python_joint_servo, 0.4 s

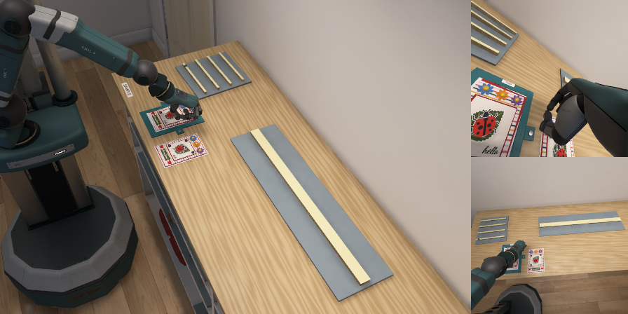R joints -68 18 110 15 -1, 255 518 48, 0 -1 -100, 36 93 -1, 0, tips 18 36 106, 19 56 108, 7 43 69. Torso joints 470. Base. Camera 1329 180 1063, -62 29 -73, 43 90 0
arm.servo_j([-1.187, 0.306, 1.927, 0.268, -0.012])
arm.gripper.move(0.000)
arm.move_thumb(0.018, 0.036, 0.106)
arm.move_index(0.019, 0.056, 0.108)
arm.move_middle(0.007, 0.043, 0.069)
torso.move(0.470)
base.move(0.000, 0.000, 0.000)

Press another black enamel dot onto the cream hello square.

arm.servo_j([-1.183, 0.308, 1.925, 0.267, -0.015])
arm.move_thumb(0.018, 0.037, 0.105)
arm.move_index(0.019, 0.054, 0.107)
base.move(-0.089, 0.000, 0.000)
